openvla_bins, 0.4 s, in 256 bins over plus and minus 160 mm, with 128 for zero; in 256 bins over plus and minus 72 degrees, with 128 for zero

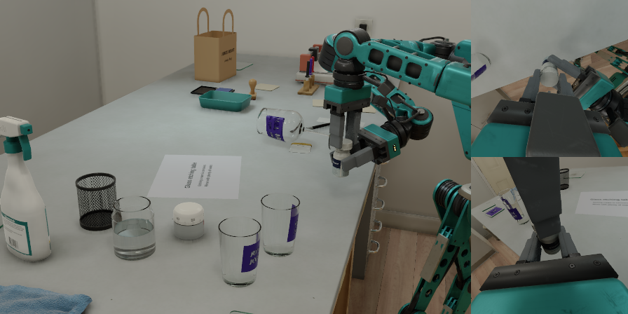R 236 7 1223, -89 41 -22, -37 -34 86, 36. L 238 -38 1205, -1 93 36, 80 -21 57, 37. Camera 557, 1 -93 -36

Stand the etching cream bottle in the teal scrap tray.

128 128 128 128 123 126 83 128 131 129 128 158 140 87
